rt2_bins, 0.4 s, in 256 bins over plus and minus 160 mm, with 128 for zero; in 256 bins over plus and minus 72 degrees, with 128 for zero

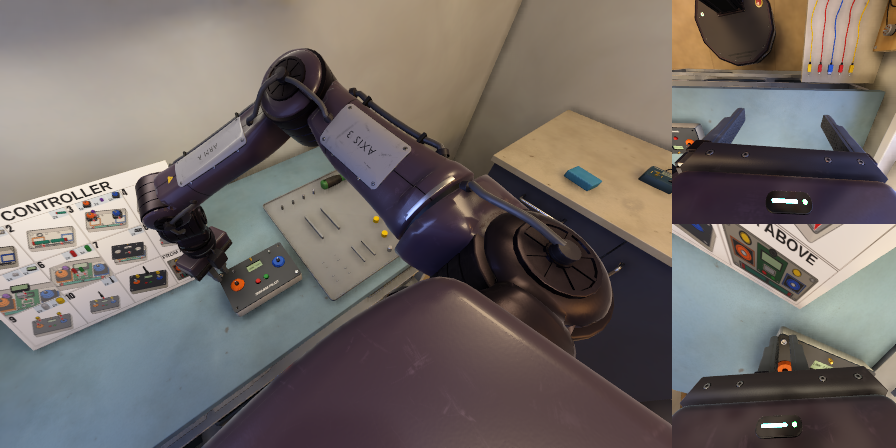R 535 -78 50, 0 0 -100, 33 -94 0, 15. L 337 280 232, 0 0 -100, 24 97 0, 110. Base. Head -46 52. Camera 109 -52 649, 43 -45 -78, -72 -70 0

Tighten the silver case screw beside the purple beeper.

0 128 128 127 128 127 218 221 128 128 128 128 128 128 0 128 128 128 128 128
